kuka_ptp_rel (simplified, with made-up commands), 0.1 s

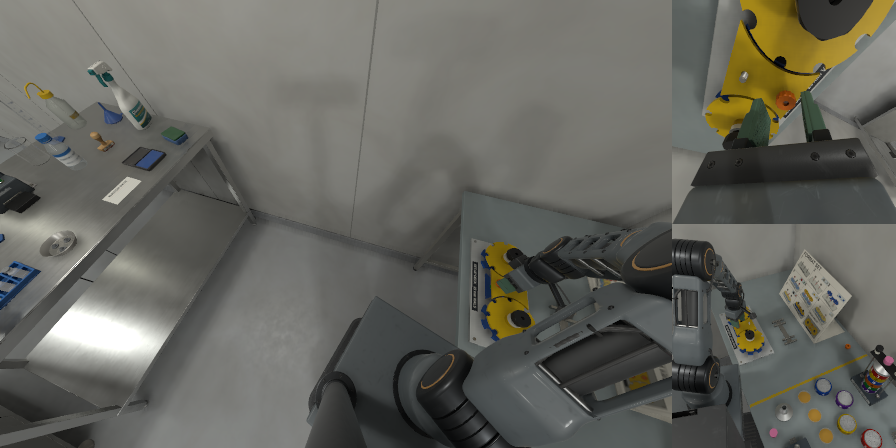R joints 17 28 119 0 33 106, 434 -114 958, 0 0 -100, -84 54 0, 40. Torso joints 588. Base. Camera -3 205 1600, 43 28 -86, 55 -84 0

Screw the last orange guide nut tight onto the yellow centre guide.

PTP_REL {A1 2.67, A2 -0.82, A3 0.49, A4 -1.29, A5 0.14, A6 -4.40}
GRIP(41.9)
